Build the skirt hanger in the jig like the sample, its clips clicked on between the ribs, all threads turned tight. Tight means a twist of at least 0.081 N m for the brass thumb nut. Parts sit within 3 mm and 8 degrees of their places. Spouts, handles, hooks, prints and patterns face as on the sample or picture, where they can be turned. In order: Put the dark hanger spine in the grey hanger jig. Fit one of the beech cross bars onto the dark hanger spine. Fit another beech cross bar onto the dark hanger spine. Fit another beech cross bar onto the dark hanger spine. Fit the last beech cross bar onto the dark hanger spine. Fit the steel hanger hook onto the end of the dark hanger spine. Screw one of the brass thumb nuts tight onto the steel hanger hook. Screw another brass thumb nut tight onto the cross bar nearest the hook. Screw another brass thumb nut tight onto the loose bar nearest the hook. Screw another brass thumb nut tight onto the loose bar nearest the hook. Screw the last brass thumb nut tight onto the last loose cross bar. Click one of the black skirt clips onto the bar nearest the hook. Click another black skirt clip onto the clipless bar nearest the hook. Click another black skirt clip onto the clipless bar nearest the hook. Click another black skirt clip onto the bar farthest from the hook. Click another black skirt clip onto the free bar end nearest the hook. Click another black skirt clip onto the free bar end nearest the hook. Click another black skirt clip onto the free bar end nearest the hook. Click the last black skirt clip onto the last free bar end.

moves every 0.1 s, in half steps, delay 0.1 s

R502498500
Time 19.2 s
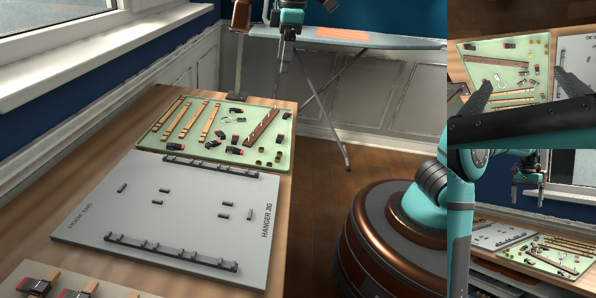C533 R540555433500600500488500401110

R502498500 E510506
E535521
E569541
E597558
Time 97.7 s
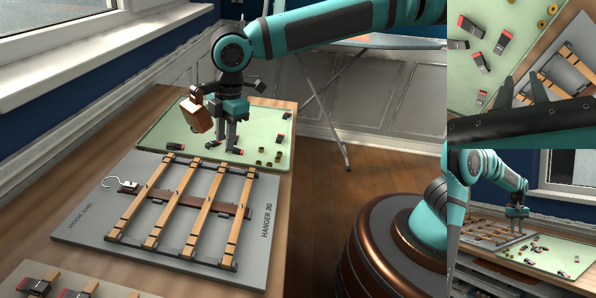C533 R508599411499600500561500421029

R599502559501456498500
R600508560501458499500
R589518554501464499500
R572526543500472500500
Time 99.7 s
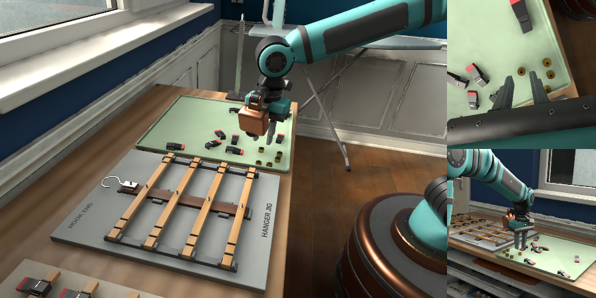C533 R533607426500600500587500450029

R502536499
R503530501
R503522501
R503510501
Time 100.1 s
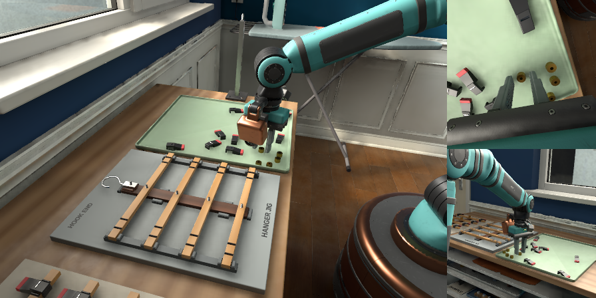C533 R533614426500600500587500450029

hold
hold
hold
R500498500500500500471
hold
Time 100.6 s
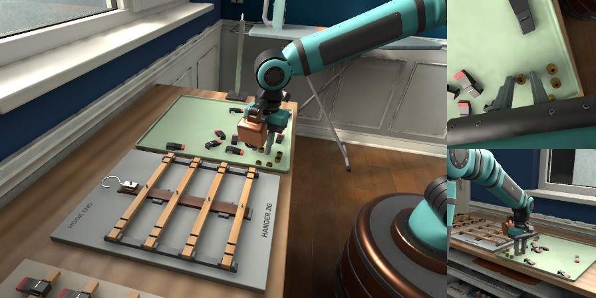C533 R533615426500600500587500450029

hold
hold
R503490501
R503478501
R495454496501496502500
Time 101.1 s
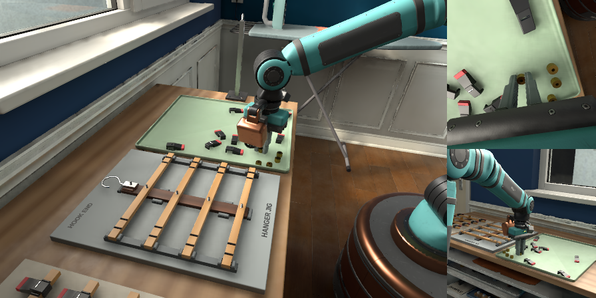C533 R533615426500600500587500450014

R481430488500488500500
R457422473500476500500
R429432456500466500500
R409454442500460500500
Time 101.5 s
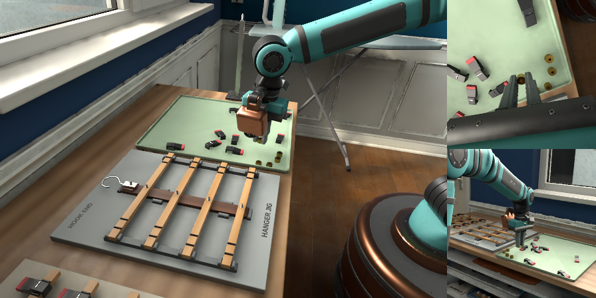C533 R529604424500600500590500456014

R400474437500458500500
R403486438500456500500
R408494442500454500500
R410496444500454500500
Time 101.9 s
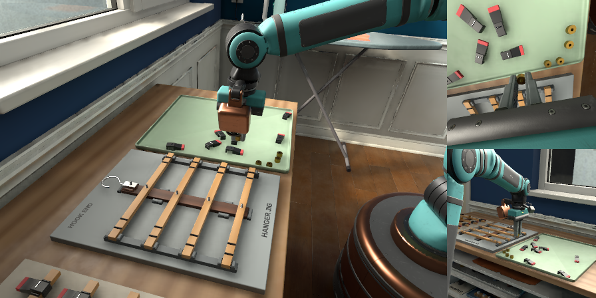C533 R512599413500600500598500481014

R413498446500454502500
R413498448498456502500
R415498448498456502500
R415498448500456500500
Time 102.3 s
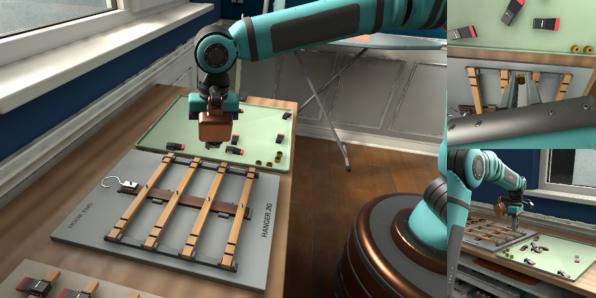C533 R496598403500600500600500509014

R412498445500454500500
R410498446500454500500
R406498445499454502500
R405498441499456502500
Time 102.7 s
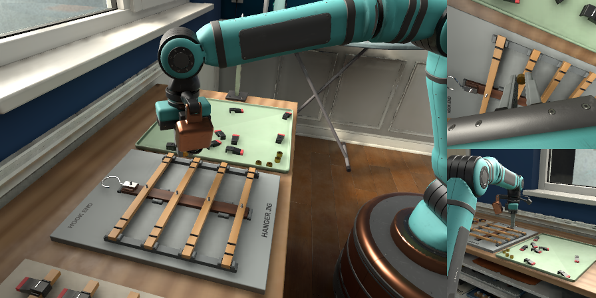C533 R480598394500600500593499537014

R401498439499458502500
R406502443500462500500
R418510450500468500500
R441518463500478500500
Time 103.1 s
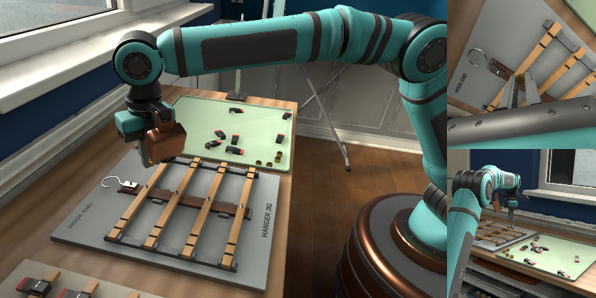C533 R462599383500600500580500560014

R465520479499486502500
R485514492
R496506499
hold
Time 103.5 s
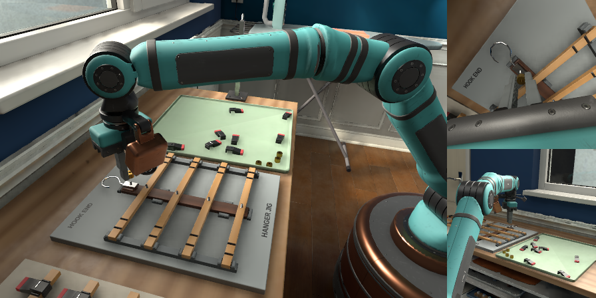C533 R454602378500600500573500569014

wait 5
R503496503
hold
hold
R503498503
R503502503
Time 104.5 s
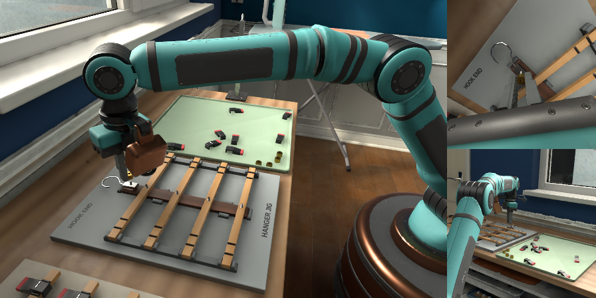C533 R453603378500600500573500569014

R501506501
R501508501
R501510501
R503510503
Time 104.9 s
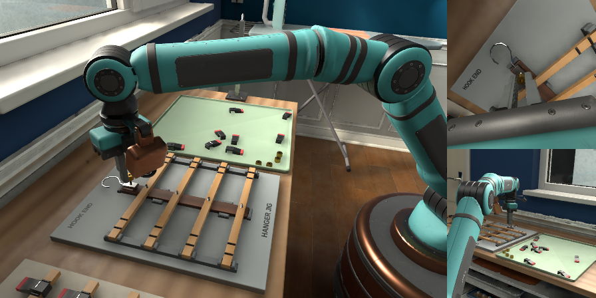C533 R453604378500600500573500569014

R504510501
R503510500
R501506501
R501502501
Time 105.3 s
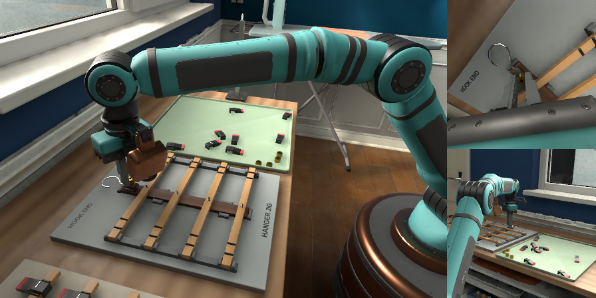C533 R454606378500600500573500569014

hold
hold
R501500501500542500500
R501500501500586500500
R502500501500616500500
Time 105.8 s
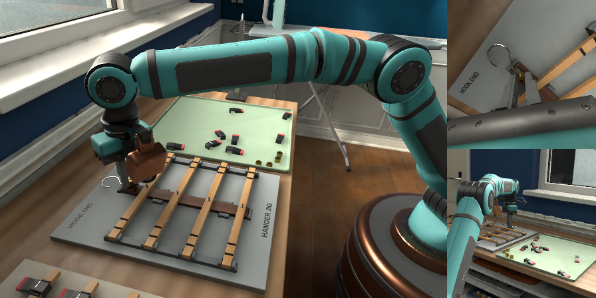C533 R453607378500600500577500564014

R502500501500624500500
R501500503500626500500
R502500502500628500500
R502500502500626500500
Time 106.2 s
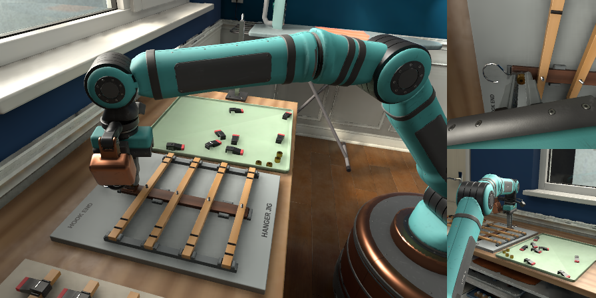C533 R453607378500600500599500486014

R502500501500626500500
R501500502500626500500
R502500503500628500500
R503500503500628500500
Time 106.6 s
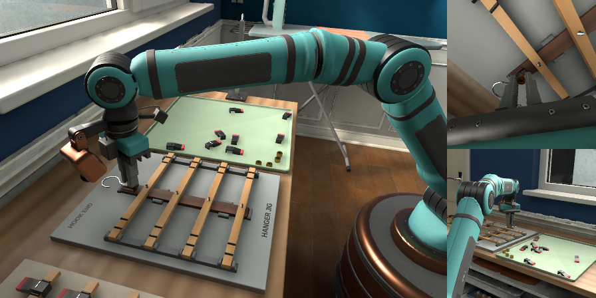C533 R453607378500600500568500427014

R502500504500626500500
R501500503500626500500
R502500502500626500500
R502500502500628500500
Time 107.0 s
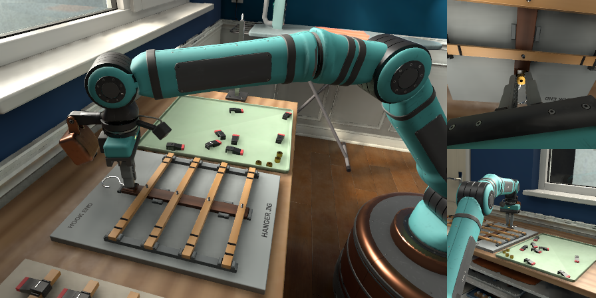C533 R453607378500600500497500400014

R503500503500626500500
R503500503500626500500
R502500503500626500500
R503500503500628500500
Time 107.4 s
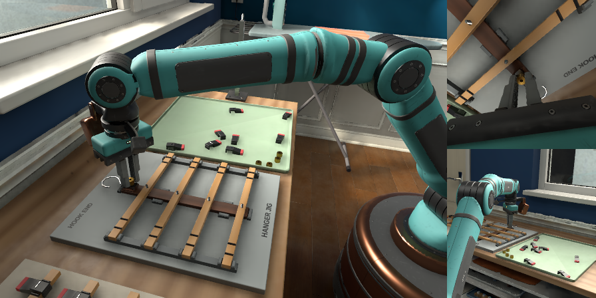C533 R453607378500600500421500439014

R503500502500628500500
R504500501500626500500
R504500503500626500500
R502500502500626500500
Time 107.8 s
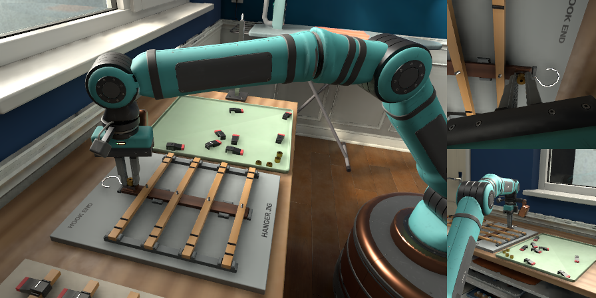C533 R453607378500600500400500503014

R502500502500628500500
R503500501500626500500
R503500500500620500500
R503500503500584500500
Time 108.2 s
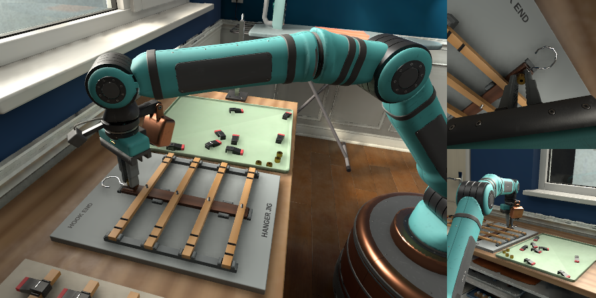C533 R453607378500600500431500573014

hold
hold
hold
hold
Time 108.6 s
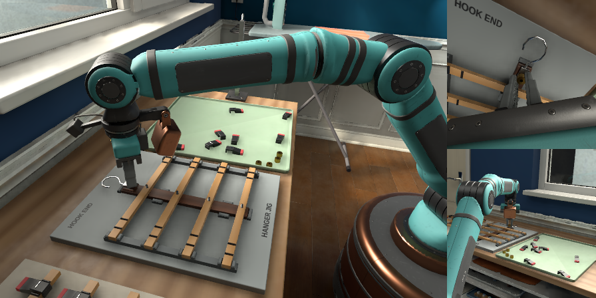C533 R454607378500600500462500592014

R502496501
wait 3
R503498503500502500510
R503500503500496500509
R503500503500458500500
R502496501500412500500
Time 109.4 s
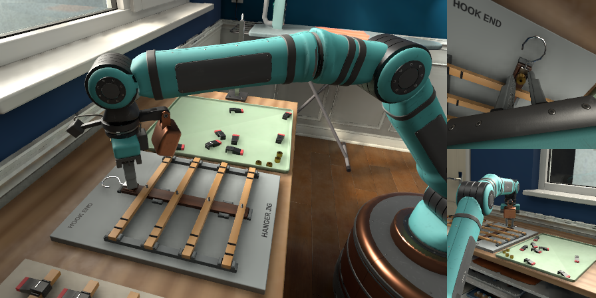C533 R454607378500600500460500592023

R502496501499380502500
R502496501499368502500
R501496501500366500500
R501496502500366500500
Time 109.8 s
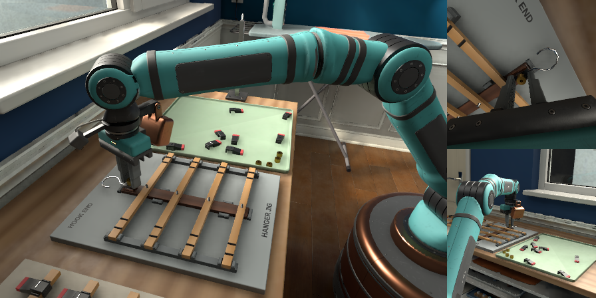C533 R454607378500600500414500552023

R502496499500366500500
R502496502500366500500
R504494500500366502500
R502496501499366502500
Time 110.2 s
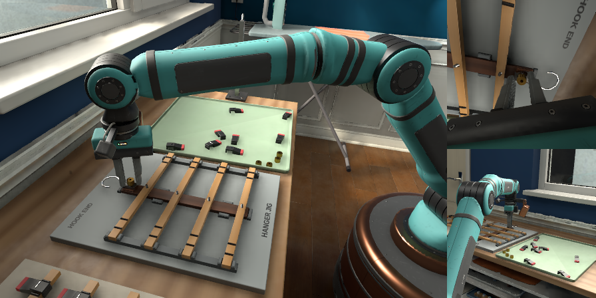C533 R453607378500600500404500471023

R502496501499366502500
R502496501500368500500
R502496503500368500500
R503496501500366500500
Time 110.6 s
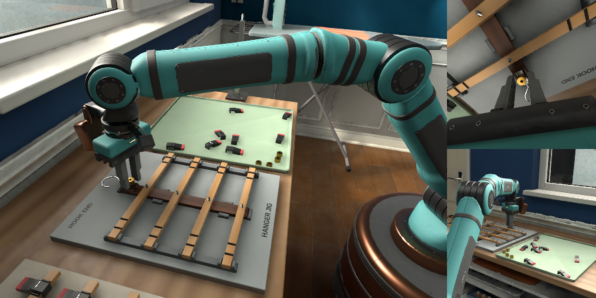C533 R453607378500600500466500406023

R502496501500366500500
R502496502500366500500
R502496502500366500500
R501496503498366499500
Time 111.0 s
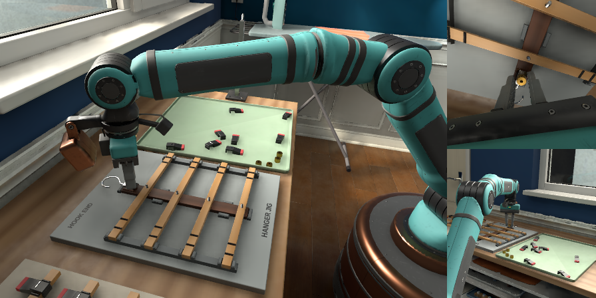C533 R454607378500600501538501407023

R502496501498366499500
R501496501500368500500
R503496501500368500500
R503496501500366500500
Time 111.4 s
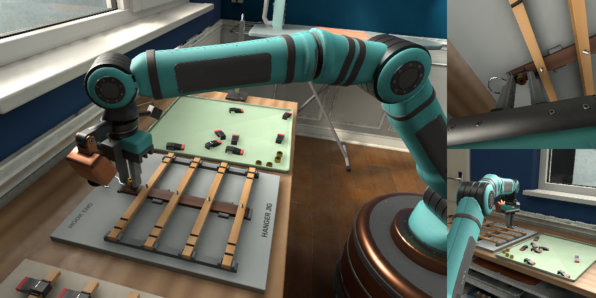C533 R453607378500600500594500466023

R502496502498366500500
R502496502498366500500
R501496502500366500500
R502496501500366500500
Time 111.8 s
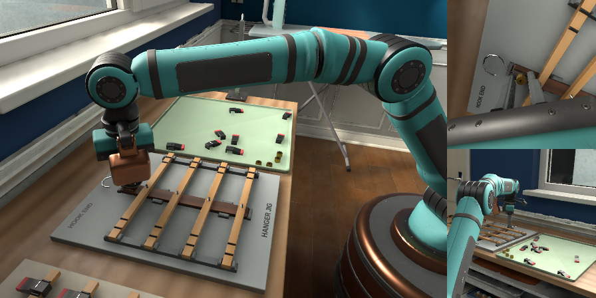C533 R454607378500600500589500546023

R502496501500366500500
R501496502500374500500
R501496502500414500500
R502498501500458500500
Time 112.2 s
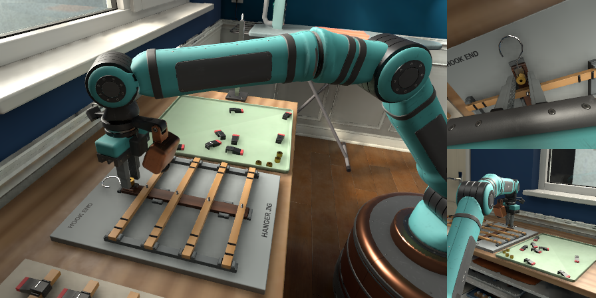C533 R453607378500600500526500597023

R502496502500488500500
R502496502
hold
R502498502500500500488
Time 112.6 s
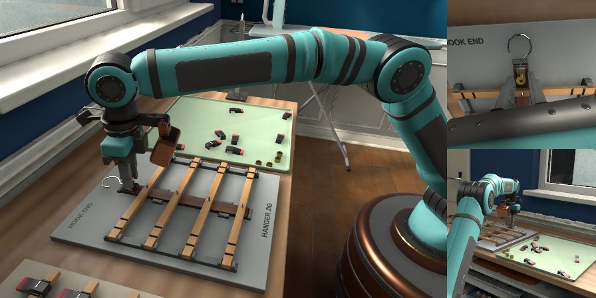C533 R453607378500600500507500600023

hold
hold
R502496502500500500496
R502496502500508500500
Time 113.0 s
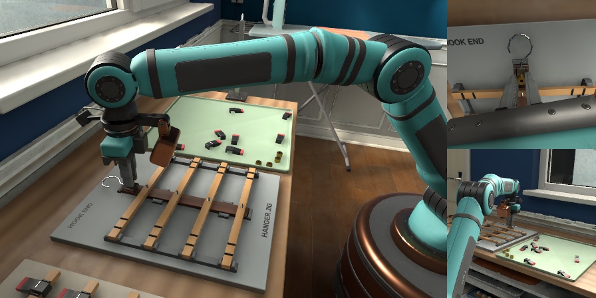C533 R453607378500600500507500600014

R502496502500546500500
R502496502500590500500
R502496502500622500500
R503496501500632500500
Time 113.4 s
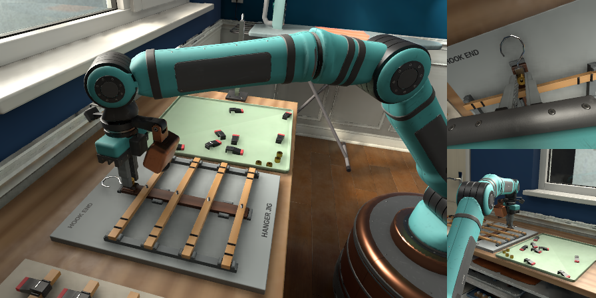C533 R453607378500600500541500591014

R503496501501634502500
R503496500501632501500
R502496501499632502500
R502496501499634502500
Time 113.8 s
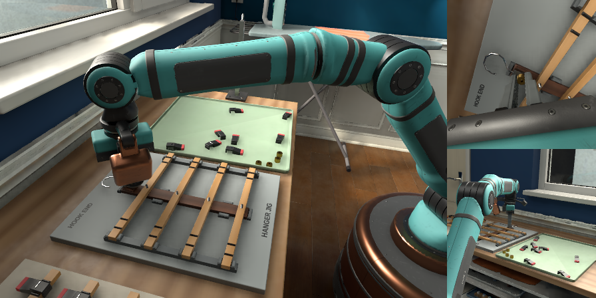C533 R453607378501600501595499532014

R502496502500634502500
R502496502500634502500
R502496502500634502500
R503496501501634502500
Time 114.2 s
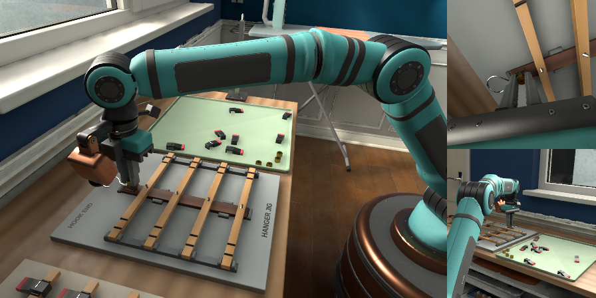C533 R453607378500600500582500442014

R501496502501634502500
R501496501500632500500
R502496501500632500500
R501496503500634500500
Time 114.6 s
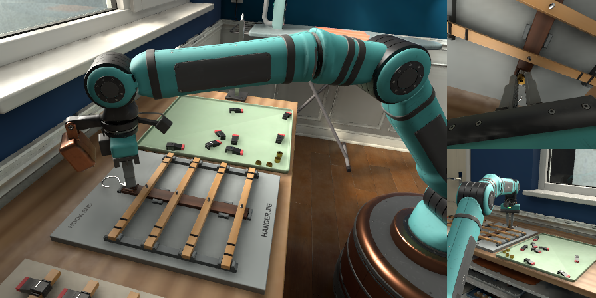C533 R453607378500600500523500403014

R502496502502634500500
R502496502500634500500
R502496501500634500500
R503496501500634500500
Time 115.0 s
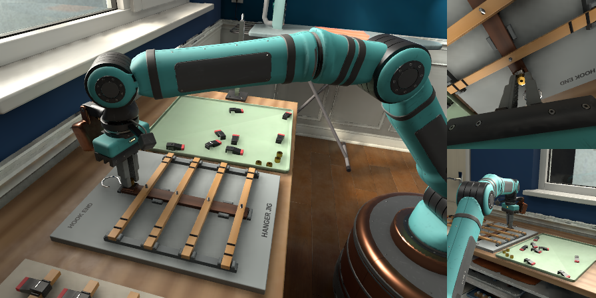C533 R453607378500600500443500418013

R504496502502632499500
R503496502501632498500
R504496502500634500500
R501496502500634500500
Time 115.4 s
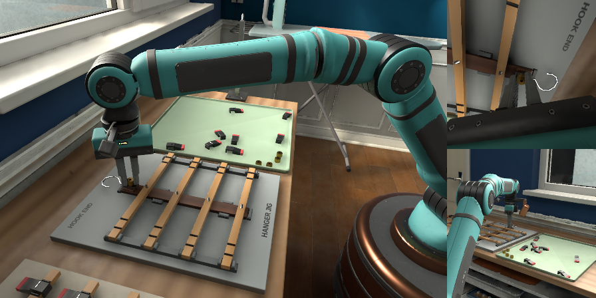C533 R453607378500600500401500486014

R502496502500634498500
R502496502500634498500
R503496501500634500500
R504496502500626500500
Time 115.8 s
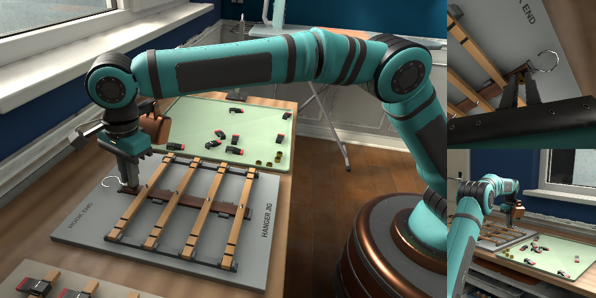C533 R453607378500600500431500572013

R503496503500586500500
R503496502500542500500
R504496502500512500500
hold
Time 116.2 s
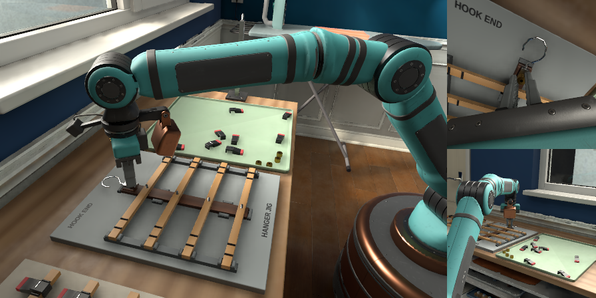C533 R453607378500600500463500593013

hold
R503496503500500500510
R503496503500494500509
R502496501500456500500
